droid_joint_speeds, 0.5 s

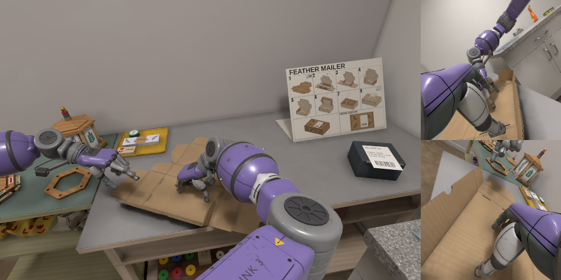R joints 106 31 -86 79 105 -55 -51, 553 -31 16, 0 0 -100, 4 100 0, 55, tips 15 -1 125, 15 95 126, 6 43 74, -10 40 66. L joints 89 71 -69 111 135 -40 -70, 463 140 109, 12 -46 -88, -21 86 -47, 52, tips 15 -3 124, 15 -95 126, 6 -43 74, -10 -40 66. Torso joints 333. Base. Camera 146 -297 558, 75 34 -57, 37 -93 -7

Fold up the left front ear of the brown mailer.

[0.00, 0.00, 0.00, 0.00, 0.00, 0.00, 0.00, 0.75, 0.002, 0.039, 0.001, 0.002, -0.020, -0.001, 0.001, 0.000, -0.009, 0.000, 0.000, -0.009, -0.53, 0.09, 0.20, 0.23, 0.47, 0.44, -0.58, 0.76, 0.003, -0.035, -0.027, 0.002, 0.041, -0.025, 0.000, 0.000, -0.004, 0.000, -0.002, -0.004, 0.000, 0.000, 0.000, 0.000]
